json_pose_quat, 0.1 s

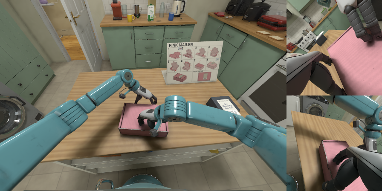R 353 -16 897, -23 3 -97, 77 62 -17, 67, tips 15 6 124, 21 88 125, 4 89 125. L 528 -10 858, 0 0 -100, 6 100 0, 96, tips 15 12 123, 22 -105 125, 4 -106 125. Base. Head 0 49. Camera 141 0 1376, 66 0 -75, 0 -100 0
{"right": {"position": [0.353, -0.016, 0.897], "rotation": [0.114, -0.436, -0.892, 0.037], "gripper": 0.067, "thumb": [0.015, 0.006, 0.124], "index": [0.021, 0.088, 0.125], "middle": [0.004, 0.089, 0.125]}, "left": {"position": [0.528, -0.010, 0.858], "rotation": [0.002, 0.032, 0.999, 0.001], "gripper": 0.096, "thumb": [0.015, 0.012, 0.123], "index": [0.022, -0.105, 0.125], "middle": [0.004, -0.106, 0.125]}, "base": [0.000, 0.000, 0.000], "head": [0.000, 0.849]}

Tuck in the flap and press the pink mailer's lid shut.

{"right": {"position": [0.352, -0.017, 0.894], "rotation": [0.117, -0.437, -0.891, 0.041], "gripper": 0.066, "thumb": [0.015, 0.005, 0.124], "middle": [0.004, 0.084, 0.126]}, "left": {"position": [0.527, -0.010, 0.858], "rotation": [0.002, 0.033, 0.999, 0.001], "index": [0.022, -0.109, 0.123]}}
